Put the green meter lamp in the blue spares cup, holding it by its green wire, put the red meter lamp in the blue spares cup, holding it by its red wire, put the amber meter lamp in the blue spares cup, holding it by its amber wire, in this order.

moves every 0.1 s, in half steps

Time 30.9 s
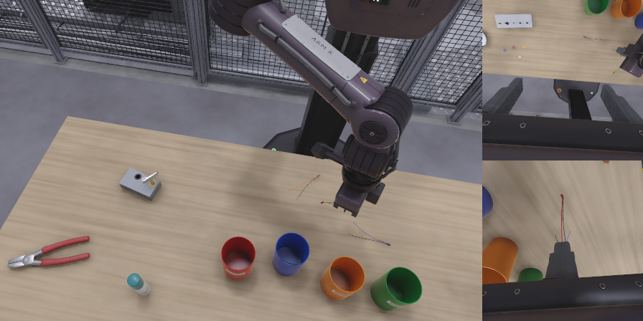C558 R561668327519598501551490586000e501579378 L615596323500600500402500519110e659526386

R448426451493464462500
R449426449490464461500
R449428449487464462500
R449442449483464463500
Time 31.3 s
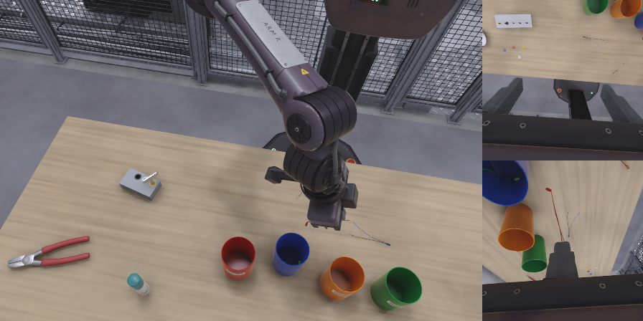C558 R550652315546589502522487597000e491576384 L614596323500600500402500519110e659526386

R451456450483466463500
R455472455484472467500
R463486461483476472500
R475496474485484479500
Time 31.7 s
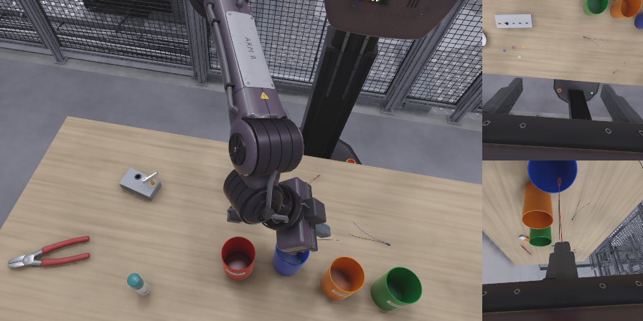C558 R540647304565576503499497600000e494577382 L614596323500600500402500519110e659526386

R486498488490492488500
R493498498496496495500
hold
hold
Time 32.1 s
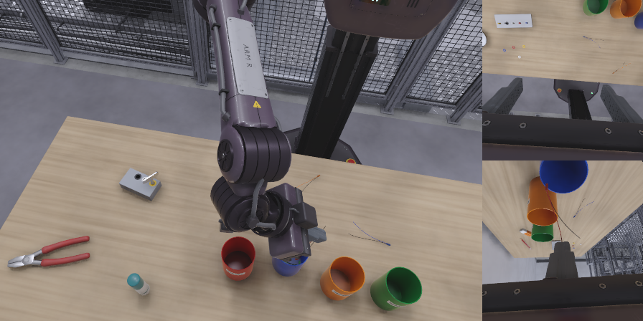C558 R539647303568573503496500600000e496578381 L614596323500600500402500519110e659526386

hold
hold
hold
R502500506
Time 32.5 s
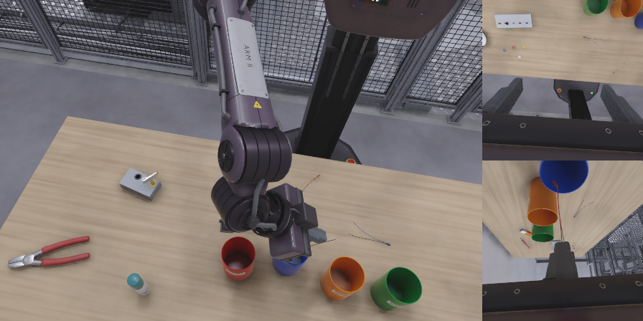C558 R539647303568573503496500600000e496578381 L614596323500600500402500519110e659526386

R504500507
hold
hold
hold
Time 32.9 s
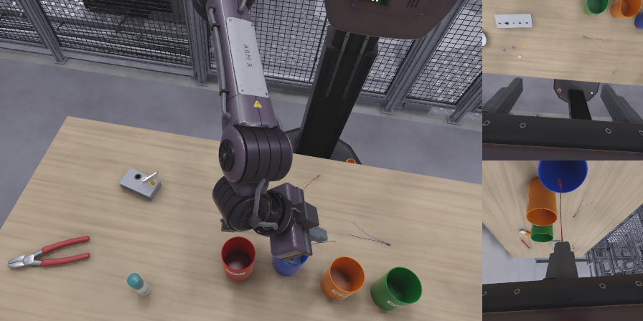C558 R539647303568573503496500600000e496578381 L615596323500600500402500519110e659526386

hold
hold
hold
hold
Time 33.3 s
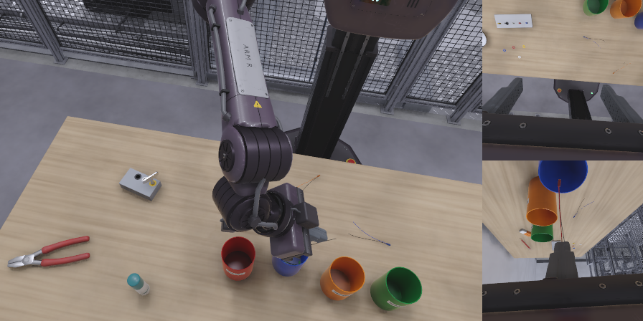C558 R539648303568573503496500600000e496578381 L614596323500600500402500519110e659526386

hold
hold
hold
hold
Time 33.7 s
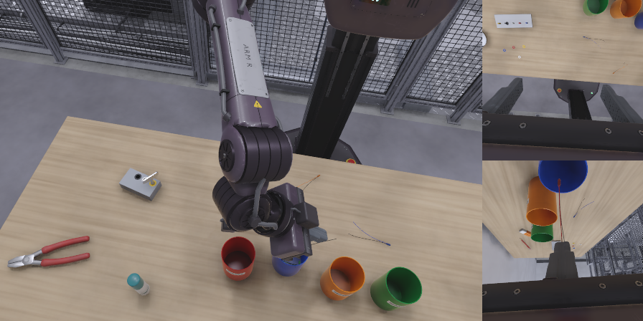C558 R539647303568573503496500600000e496578381 L615596323500600500402500519110e659526386

hold
hold
hold
hold
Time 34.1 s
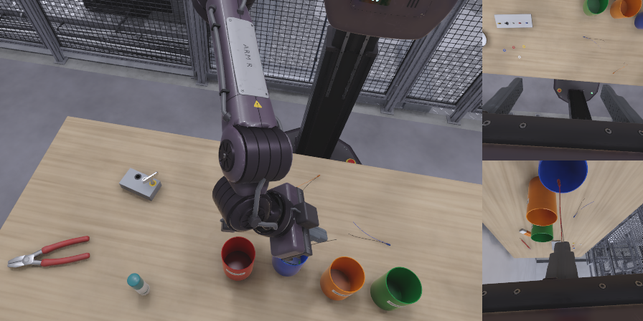C558 R539647303568573503496500600000e496578381 L615596323500600500402500519110e659526386

hold
hold
hold
hold
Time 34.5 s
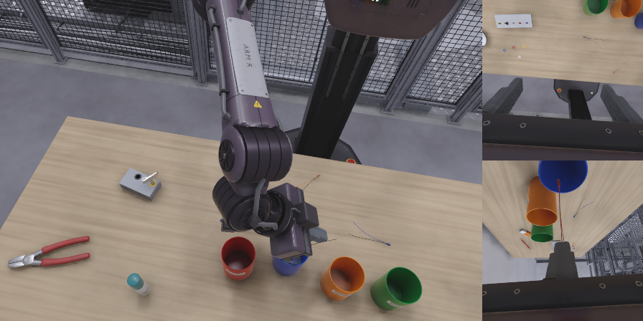C558 R539647303568573503496500600000e496578381 L615596323500600500402500519110e659526386

hold
hold
hold
hold
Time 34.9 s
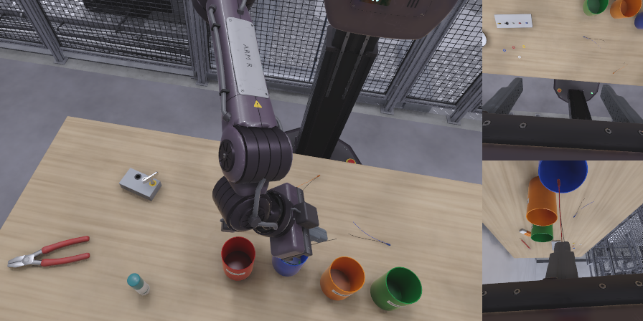C558 R539647303568573503496500600000e496578381 L615596323500600500402500519110e659526386

hold
hold
R498506509
R495514512
